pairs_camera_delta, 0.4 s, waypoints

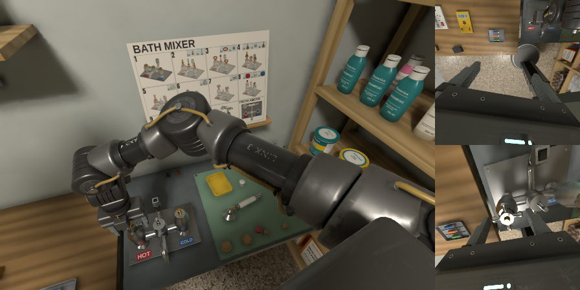R -266 255 631, 0 72 69, 95 -22 23, 76. L -401 96 234, 0 73 69, 100 -5 5, 110. Base. Head -27 43. Camera 762, 0 -73 -69

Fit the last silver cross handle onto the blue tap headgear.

R: position x=+55 y=+35 z=-32 rotation rx=+0.1 ry=+0.7 rz=+0.7 | L: position x=+0 y=+0 z=+0 | base forward=+0 left=+0 turn_left=+0.0 | head pan=+0.1 tilt=+0.0
